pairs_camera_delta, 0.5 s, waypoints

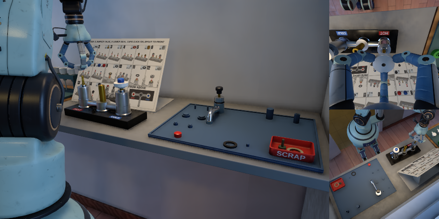R -301 -150 869, 3 95 32, -50 -27 83, 42, tips 0 -30 133, 24 14 133, -25 14 132. Base. Camera 308, -2 -95 -32

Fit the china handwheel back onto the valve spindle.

position x=+0 y=+10 z=+4 rotation rx=+0.2 ry=-0.1 rz=+0.2 grip=-15 thumb thumb_x=+0 thumb_y=+7 thumb_z=-3 index index_x=-9 index_y=-6 index_z=-4 middle middle_x=+9 middle_y=-5 middle_z=-4 | base forward=+0 left=+0 turn_left=+0.0
